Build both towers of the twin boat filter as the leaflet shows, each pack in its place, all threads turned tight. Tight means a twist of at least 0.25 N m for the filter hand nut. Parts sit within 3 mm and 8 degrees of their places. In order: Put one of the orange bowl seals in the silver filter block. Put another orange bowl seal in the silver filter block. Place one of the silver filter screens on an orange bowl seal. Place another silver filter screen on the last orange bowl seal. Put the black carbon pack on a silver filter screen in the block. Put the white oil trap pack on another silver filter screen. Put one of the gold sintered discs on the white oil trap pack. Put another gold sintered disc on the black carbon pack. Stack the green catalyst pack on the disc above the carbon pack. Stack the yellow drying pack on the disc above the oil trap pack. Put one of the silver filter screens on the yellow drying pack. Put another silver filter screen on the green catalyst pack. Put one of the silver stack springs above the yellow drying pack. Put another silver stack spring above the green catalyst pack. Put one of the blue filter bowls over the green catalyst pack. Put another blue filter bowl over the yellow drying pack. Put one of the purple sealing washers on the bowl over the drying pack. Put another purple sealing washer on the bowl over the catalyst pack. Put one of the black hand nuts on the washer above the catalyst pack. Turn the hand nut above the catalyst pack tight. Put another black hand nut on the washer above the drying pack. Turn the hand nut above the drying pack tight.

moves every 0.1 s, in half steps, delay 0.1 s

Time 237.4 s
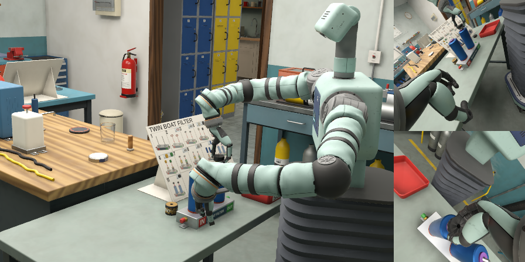C515 R524631649481596518571527434030t513518604i518561605m503560605e552582716 L512643550517598508536501407021t514484590i514437592m505464562e575587492

R498494496498610500500
R498494498498610500500
R496494499498610500500e517488526
R496494499498612500500
R496494500498612500500
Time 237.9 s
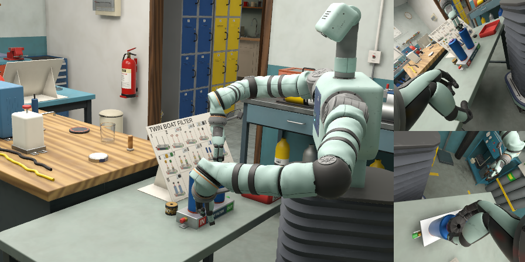C515 R524631649506596526478527406029t513518604i518560605m503559605e558579724 L512643550517598508535501407021t514484590i514437592m505464562e575588492

R496494502498610502500
R496494502500610502500e489480491
R497494504500612502500
R497494504500612502500
R497494506500602502500t503529490i499482495m501493498
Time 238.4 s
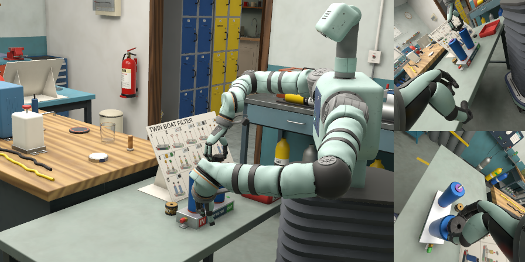C515 R525631649526596507407527473029t512518604i518560605m503559605e556573724 L512643550517598508536501407021t514484590i514437592m505464562e575588492

R499494504502564502500
R499494504502524502500
hold
Rt506528490i498483495
R499494504502498502500t505521494i498487497m500494498
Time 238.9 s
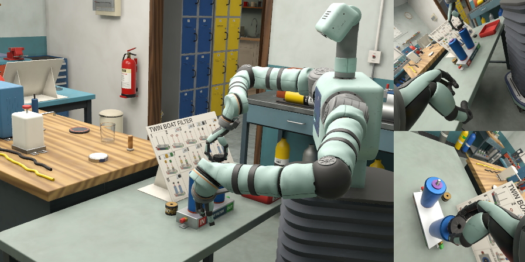C515 R525631649526596493406526521029t510518604i519560605m504560605e553568719 L512643550517598508536501407021t514484590i514437592m505464562e575588492

R499494504502496502500t501507499i499496500m500498500
R499494504502492500500t499500500i501500500m500501500
R499494504502490500500t499499500i501501500m500501500
R500494502502480502500t499500500i500501500m500502500
R502496502500444500500t499500500i500502500m500502500
